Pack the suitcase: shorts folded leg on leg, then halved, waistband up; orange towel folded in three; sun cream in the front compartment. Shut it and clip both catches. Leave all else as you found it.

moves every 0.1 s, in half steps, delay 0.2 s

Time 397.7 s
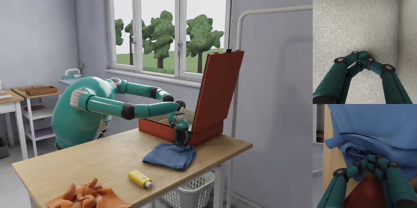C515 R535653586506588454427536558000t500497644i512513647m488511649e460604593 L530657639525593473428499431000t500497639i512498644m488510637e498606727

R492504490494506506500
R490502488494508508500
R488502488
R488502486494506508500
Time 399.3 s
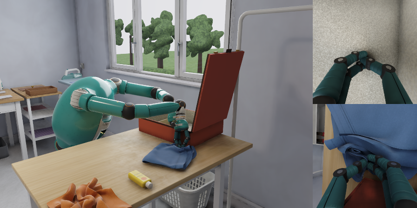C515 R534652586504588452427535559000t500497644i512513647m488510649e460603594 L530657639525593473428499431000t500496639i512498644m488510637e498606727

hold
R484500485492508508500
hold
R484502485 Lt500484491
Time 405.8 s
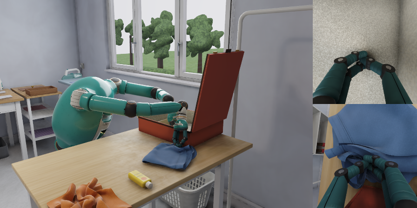C515 R530651584490583445430533563000t500501642i512504643m488507648e463602600 L530657639525593473428499431000t500496639i512498644m488510637e498606727

hold
hold
hold
hold
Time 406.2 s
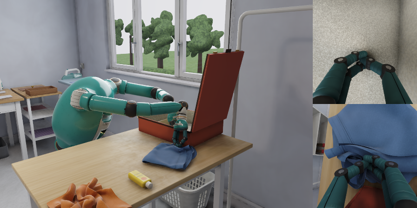C515 R530651584490583445430533563000t500501642i512504643m488507648e463602600 L530657639525593473428499431000t500496639i512498644m488510637e498606727

R485498482492506508500
hold
R486498484492508508500
R483498483
R483498483490508510500
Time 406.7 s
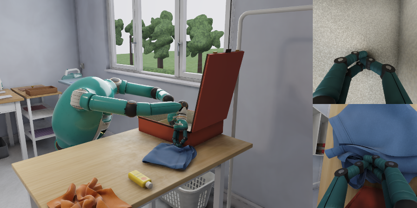C515 R529651584490583445430533563000t500501642i512504643m488507648e463602601 L530657639525593473428499431000t500496639i512498644m488510637e498606727

hold
hold
hold
hold
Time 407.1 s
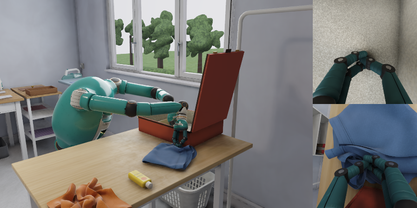C515 R529651584489583445429533563000t500501642i512504643m488507648e463602601 L530657639525593473428499431000t500496639i512498644m488510637e498606727

R484496485490510510500
hold
R483496483488510510500
R481496483
R482498485488512512500
R482498485
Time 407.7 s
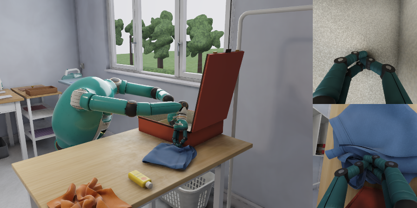C515 R529651584489582444429534562000t500501642i512504643m488507648e463602601 L530657639525593473428499431000t500496639i512498644m488510637e498606727

hold
hold
hold
R480496485488512514500
R479496483488514514500
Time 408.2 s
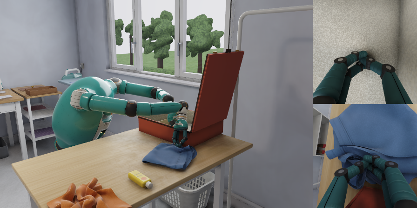C515 R529651584489582444429533562000t500501642i512504643m488506648e463602601 L530657639525593473428499431000t500496639i512498644m488510637e498606727

R479496483486514514500
R479496483486514514500
hold
R478496485486516514500
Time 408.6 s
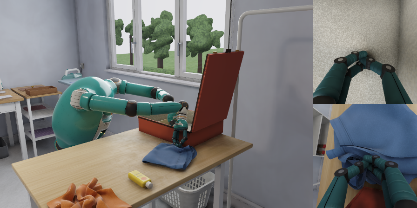C515 R529651583489582443429533562000t500501642i512504643m488506648e463602602 L530657639525593473428499431000t500496639i512498644m488510637e498606727

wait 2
R477496483487516516500
R475496483
R475496483485516516500
R475496483485518518500
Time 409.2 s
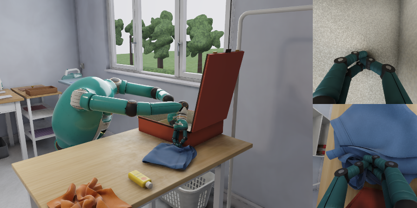C515 R529651583488581443429533562000t500501642i512504643m488506648e463602602 L530657639525593473428499431000t500496639i512498644m488510637e498606727

hold
R476496485485518518500
hold
hold
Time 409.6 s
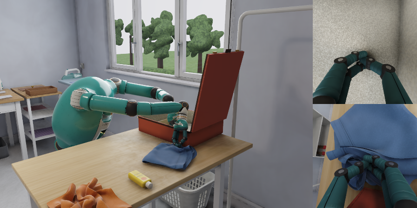C515 R529651583487581443430533563000t500501642i512504643m488506648e464601603 L530657639525593473428499431000t500496639i512498644m488510637e498606727

hold
R474494489
R474494489485516518500
R474494489485516520500
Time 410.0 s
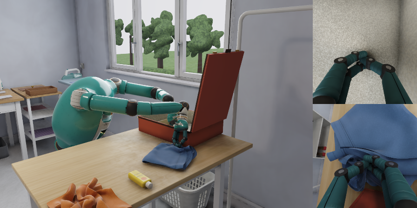C515 R529651582486580442430534563000t500501642i512504643m488506648e464601603 L530657638525593473428499431000t500496639i512498644m488510637e498606727

hold
R474494491485516518500
R472494493485516520500
hold
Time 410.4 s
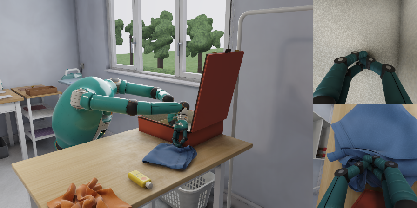C515 R529651582485580442431533564000t500502641i512504643m488506648e464601606 L530657638525593473428499431000t500496639i512498644m488510637e498606727

Rt500519488
hold
hold
R470492495485514520500
R468492495
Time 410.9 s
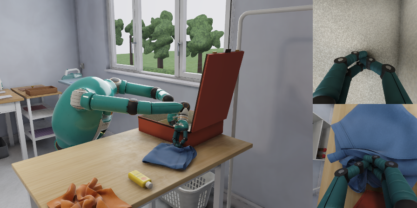C515 R529651581484580442431533564000t500502641i512504643m488506648e464601607 L530657638525593473428499431000t500496639i512498644m488510637e498606727

R466492497483514521500
R466492497483514523500
R466494497485516522500
R464492495e515498602
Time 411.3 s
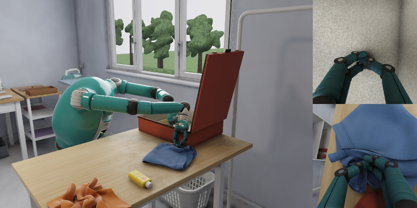C515 R529651581484579441430533564000t500502641i512504643m488506648e465601608 L530657638525593473428499431000t500496639i512498644m488511637e498606727

R460492495481520521500e509498584
R448492498e504500552
L502548510m500504500
Lt500487492i500514492m500503500
